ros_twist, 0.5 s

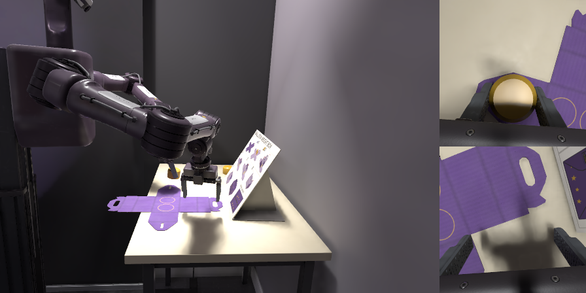R 486 -93 76, 13 22 -97, 87 -50 0, 110. L 440 166 81, 34 -3 -94, -6 -100 1, 55. Base. Camera 197 -996 471, 35 91 -22, 94 -35 5

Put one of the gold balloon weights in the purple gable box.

right_twist: {linear: {x: 0.000, y: -0.001, z: 0.000}, angular: {x: 0.00, y: 0.00, z: 0.00}}
right_gripper: {position: 0.110}
left_twist: {linear: {x: -0.088, y: -0.227, z: 0.000}, angular: {x: -0.02, y: -0.07, z: -0.58}}
left_gripper: {position: 0.049}
cmd_vel: {linear: {x: 0.000, y: 0.000}, angular: {z: 0.000}}
